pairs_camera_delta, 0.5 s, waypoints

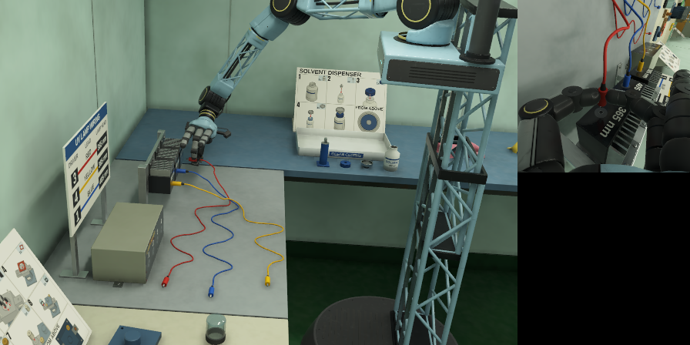R -229 -45 2028, -19 83 -52, 4 -53 -85, 6, tips 0 -17 158, 30 107 171, 0 12 160, -30 93 177. Camera 898, 6 -91 -41

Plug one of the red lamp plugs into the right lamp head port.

position x=-19 y=-1 z=+1 rotation rx=-1.1 ry=-0.7 rz=-0.2 grip=-6 thumb thumb_x=+0 thumb_y=+9 thumb_z=-4 index index_x=+0 index_y=+0 index_z=+0 middle middle_x=+0 middle_y=-14 middle_z=-8 ring ring_x=+0 ring_y=+0 ring_z=+0
